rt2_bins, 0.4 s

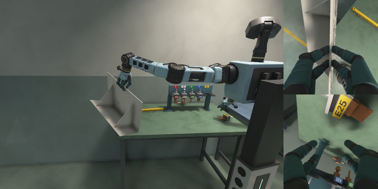R 489 -251 130, 64 -6 -77, -32 88 -34, 58, tips 18 -37 131, 19 37 131, -19 37 131, -19 -37 132. L 369 753 408, 36 10 -93, 47 -88 8, 0, tips 19 8 129, 19 -5 130, -19 -6 130, -19 7 130. Base. Camera -654 902 697, 92 -26 -31, -26 -97 3

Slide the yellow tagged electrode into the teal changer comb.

0 87 112 113 159 179 78 124 128 128 128 128 128 128 128 128 128 128 128 128 128 128 128 128 128 128 255 128 128 128 128 128 128 128 128 128 128 128 128 128 128 128
